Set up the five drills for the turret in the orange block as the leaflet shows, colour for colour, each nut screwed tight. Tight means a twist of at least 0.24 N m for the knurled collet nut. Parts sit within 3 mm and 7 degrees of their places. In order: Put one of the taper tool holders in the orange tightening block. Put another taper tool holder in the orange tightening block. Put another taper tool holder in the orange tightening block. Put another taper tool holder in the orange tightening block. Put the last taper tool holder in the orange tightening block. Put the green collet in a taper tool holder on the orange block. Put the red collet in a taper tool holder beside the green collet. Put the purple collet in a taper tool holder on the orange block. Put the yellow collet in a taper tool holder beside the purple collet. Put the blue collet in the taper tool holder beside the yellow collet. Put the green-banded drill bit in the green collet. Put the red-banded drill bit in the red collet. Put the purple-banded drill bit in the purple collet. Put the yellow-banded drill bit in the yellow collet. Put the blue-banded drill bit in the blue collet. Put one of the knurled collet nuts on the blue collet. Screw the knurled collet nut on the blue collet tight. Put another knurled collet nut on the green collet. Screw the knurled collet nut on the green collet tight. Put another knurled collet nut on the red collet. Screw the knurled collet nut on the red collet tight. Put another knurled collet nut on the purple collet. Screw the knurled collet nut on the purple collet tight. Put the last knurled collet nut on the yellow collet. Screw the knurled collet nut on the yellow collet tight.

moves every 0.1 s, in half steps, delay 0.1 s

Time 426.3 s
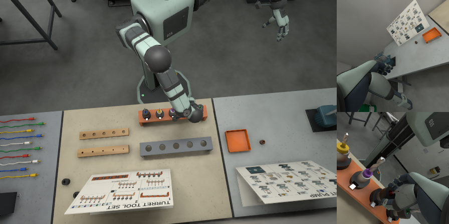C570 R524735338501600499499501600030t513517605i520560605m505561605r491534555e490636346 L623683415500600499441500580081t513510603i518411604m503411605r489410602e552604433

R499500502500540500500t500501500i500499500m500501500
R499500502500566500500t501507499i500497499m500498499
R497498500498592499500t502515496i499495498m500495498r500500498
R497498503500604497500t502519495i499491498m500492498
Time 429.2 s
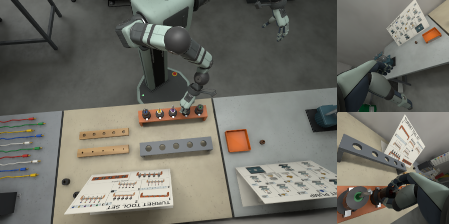C570 R524735339501600500434500425027t514520604i521559605m505559605r491536547e507633363 L623683415500600499441500580081t513510603i518411604m503411605r489410602e552604433

R500502500500520500500t505537482i497478492m499482492
R500502500500526500500t505538482i496477492m500481492
R500502500500528500500
R500502500500530500500
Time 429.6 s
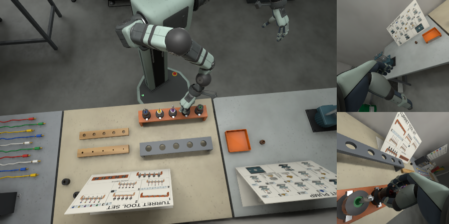C570 R524735339500600500425500434025t514521604i521558605m504559605r491536547e508635362 L623683415500600499441500580081t513510603i518411604m503411605r489410602e552604433

R500502500500530500500
R499502502500530500500
R497502500500528500500e509510502
R497502500501528498500
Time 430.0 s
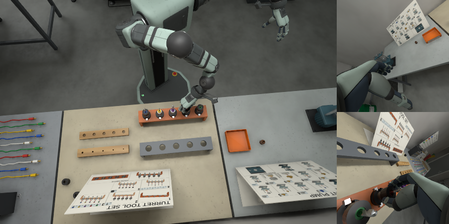C570 R524735338500600499413500451025t513521604i520559605m505559605r491536547e509637361 L623683415500600499441500580081t513510603i518411604m503411605r489410602e553604433

R497502500501530498500
R497502500500530500500
R497502500500530500500
R499502502500530500500e507512501
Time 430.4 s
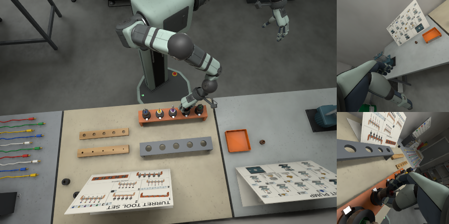C570 R524735338500600499405500470025t513521604i520558605m505559605r491536547e510639361 L623683415500600499441500580081t513510603i518411604m503411605r489410602e553604433

R497502500500530500500e508506507
R497502500500530500500
R496502502500530500500
R497502503501530498500
